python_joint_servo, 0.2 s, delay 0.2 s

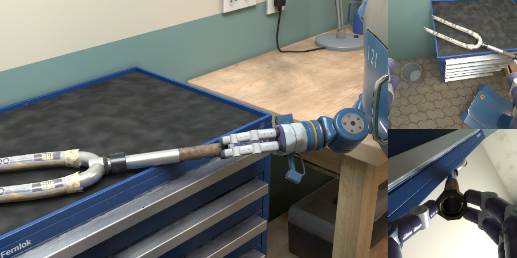R joints 115 133 141 72 -31 74, 365 -239 988, 97 24 -2, -19 83 53, 27, tips 0 -24 144, 12 22 146, -12 19 146. L joints 172 15 79 24 -72 26, 571 193 1415, 35 -58 -74, -83 -56 4, 126, tips 0 75 145, 12 -74 147, -12 -74 147. Torso joints 791. Camera 400 717 1474, 2 -91 -42, -100 -2 -2
right.servo_j([2.009, 2.317, 2.460, 1.251, -0.535, 1.291])
right.gripper.move(0.027)
right.move_thumb(0.000, -0.024, 0.144)
right.move_index(0.012, 0.022, 0.146)
right.move_middle(-0.012, 0.019, 0.146)
left.servo_j([2.999, 0.255, 1.387, 0.420, -1.256, 0.455])
left.gripper.move(0.126)
left.move_thumb(0.000, 0.075, 0.145)
left.move_index(0.012, -0.074, 0.147)
left.move_middle(-0.012, -0.074, 0.147)
torso.move(0.791)

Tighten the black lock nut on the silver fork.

right.servo_j([2.006, 2.322, 2.465, 1.257, -0.536, 1.309])
right.gripper.move(0.012)
right.move_thumb(0.000, 0.006, 0.131)
right.move_index(0.012, -0.004, 0.135)
right.move_middle(-0.012, -0.003, 0.137)
left.servo_j([3.000, 0.255, 1.389, 0.420, -1.255, 0.455])
